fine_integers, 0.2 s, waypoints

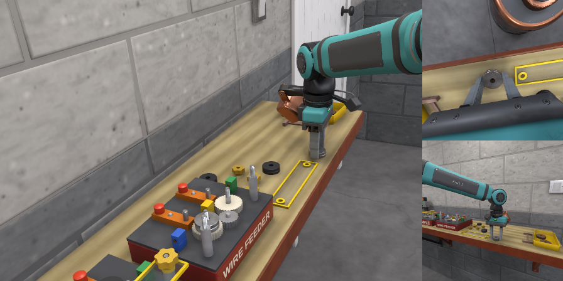R 357 -376 896, 0 0 -100, 3 100 0, 41. Camera 177 509 1350, 43 -80 -42, -90 -43 -9
35674,-37618,89598,529,31389,-35,4071

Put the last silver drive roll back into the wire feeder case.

36142,-36282,95598,523,31372,-23,3073
